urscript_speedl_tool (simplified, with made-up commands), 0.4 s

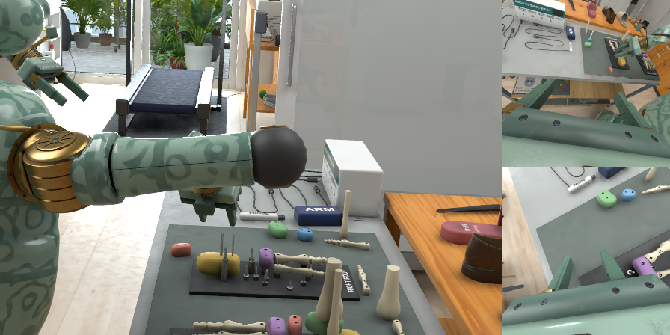R -38 528 1416, 17 78 60, 97 -1 -26, 52. L -394 357 1690, 79 57 -22, -20 -9 -98, 110. Base. Camera 635, 2 28 96, 100 -6 0

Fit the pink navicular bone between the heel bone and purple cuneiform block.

right: speedl(in_tool([-0.032, -0.096, 0.036, 0.44, 0.04, -0.55]), a=5)
right: rq_move(135)
left: speedl(in_tool([0.000, 0.000, 0.000, 0.00, 0.00, 0.00]), a=5)
left: rq_move(0)
set_base([0.000, 0.000, 0.000])
